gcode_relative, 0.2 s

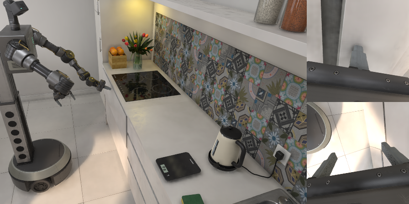R 334 -176 357, 36 19 -91, 93 3 37, 110. L 734 169 262, 88 0 -47, -47 -2 -88, 0. Base. Camera 433 -1916 1323, 30 81 -50, 95 -32 6

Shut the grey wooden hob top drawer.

T2 G91 G1 X4.1 Y0.2 Z0.1
